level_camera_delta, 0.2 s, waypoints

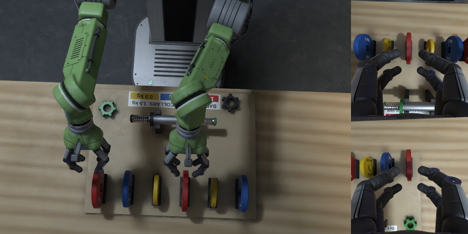R -229 1111 138, -2 87 -50, -100 0 4, 31, tips 18 -24 147, 18 23 147, -18 23 147, -18 -23 147. L 29 1112 127, -2 87 -50, -100 0 4, 31, tips 18 23 147, 18 -23 147, -18 -23 147, -18 23 147. Base. Camera 1327, 0 97 23, 100 0 0

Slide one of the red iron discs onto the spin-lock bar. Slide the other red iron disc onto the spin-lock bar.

R501526499500500500499t500500500i500500500m500500500r500500500 L500526500500500500501t500500500i500499500m500499500r500501500 B500500500
